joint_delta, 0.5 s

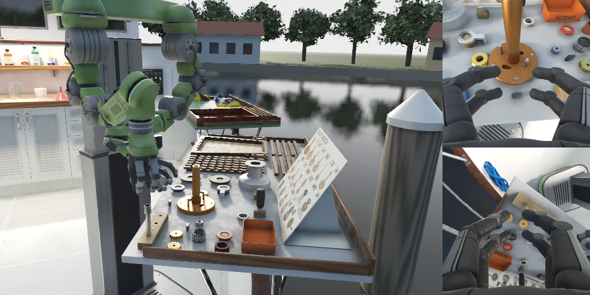R joints 11 -25 88 51 117 152 -55, 462 -271 190, 0 1 -100, -94 33 0, 17, tips 18 -16 147, 18 17 147, -18 17 147, -18 -17 147. L joints -82 -34 75 43 82 132 -29, 302 -39 83, 68 42 -60, 52 -85 0, 42, tips 18 29 131, 18 -29 131, -18 -28 131, -18 29 130. Torso joints 839. Base. Camera 1178 -772 549, -64 72 -28, 74 67 2

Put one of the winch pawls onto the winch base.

R500500500500500500500499t500500500i500499500m500500500r500500500 L602415556639694451421499t500500500i500500499m500500500r500500500 B500500500
